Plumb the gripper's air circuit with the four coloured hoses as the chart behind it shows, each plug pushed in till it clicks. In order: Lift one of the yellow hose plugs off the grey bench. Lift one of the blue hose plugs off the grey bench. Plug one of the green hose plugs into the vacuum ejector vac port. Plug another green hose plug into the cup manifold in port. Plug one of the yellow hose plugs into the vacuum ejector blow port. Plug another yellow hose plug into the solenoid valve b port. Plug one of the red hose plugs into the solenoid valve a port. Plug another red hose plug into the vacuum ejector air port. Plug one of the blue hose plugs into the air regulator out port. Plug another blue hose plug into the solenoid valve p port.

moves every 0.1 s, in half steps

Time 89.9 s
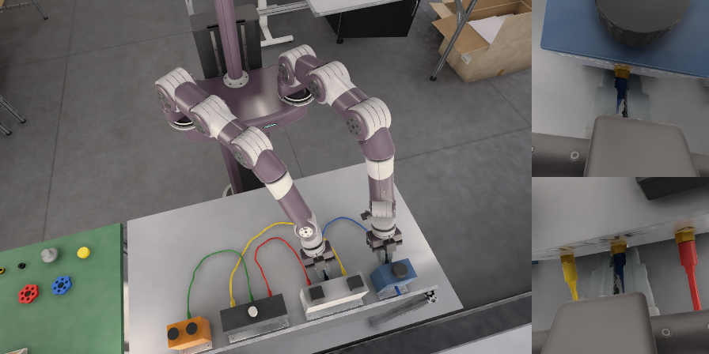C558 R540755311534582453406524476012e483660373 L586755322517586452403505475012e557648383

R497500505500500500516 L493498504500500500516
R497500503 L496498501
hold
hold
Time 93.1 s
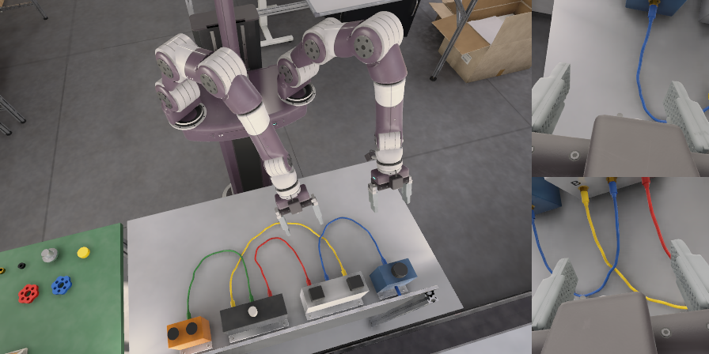C558 R522720341534582453406525475094e470616394 L587721358517586452403505475094e557608408

hold
hold
hold
hold
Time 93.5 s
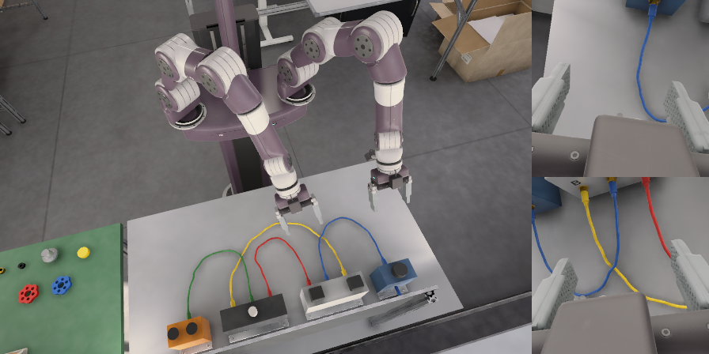C558 R522720341534582453406525475094e470616394 L587720358517586452403505475094e557608408

hold
hold
hold
hold
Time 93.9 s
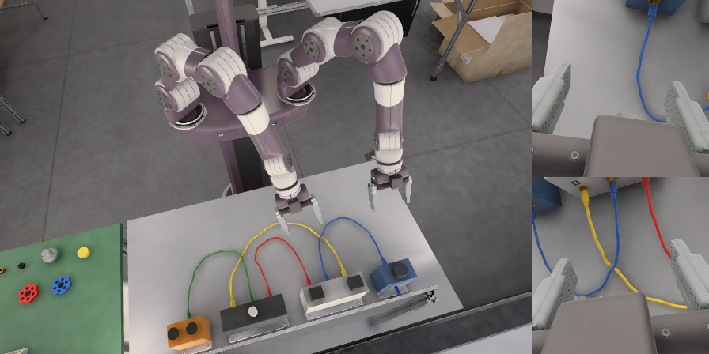C558 R522720341534582453406525475094e470616394 L587720358517586452403505475094e557608408

hold
hold
hold
hold
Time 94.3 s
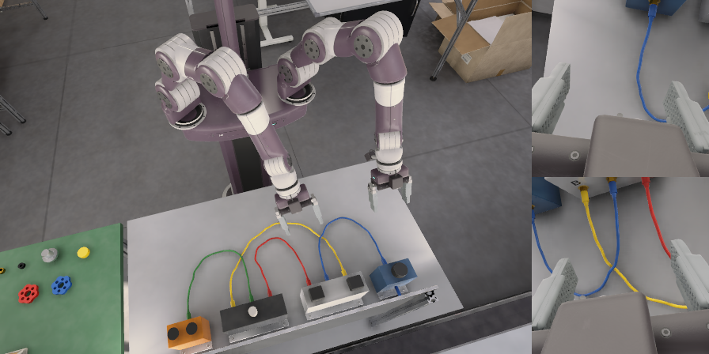C558 R522720341534582453406525475094e470616394 L587720358517586452403505475094e557608408

done
